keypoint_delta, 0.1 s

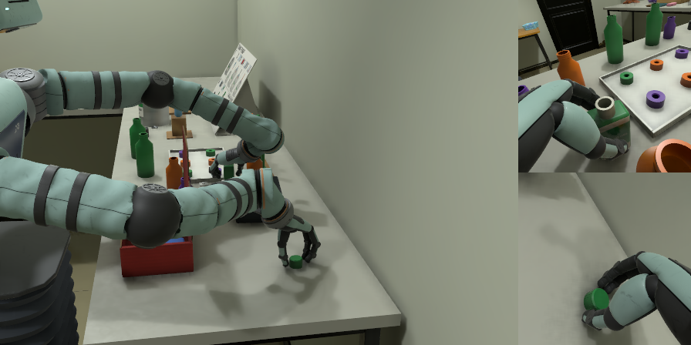R 76 587 1104, 0 100 0, 87 0 50, 35, tips 13 16 105, 17 63 105, 4 63 105. L -83 558 1539, -3 81 58, 100 0 4, 39, tips 13 -13 105, 18 -65 105, 4 -65 105. Base. Camera 1383, 0 34 94, 100 0 0

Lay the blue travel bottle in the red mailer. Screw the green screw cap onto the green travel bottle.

R500500500508500504493500496t500505500i500495500m500495500 L501500500491500500508500500t500495500i500505500m500505500
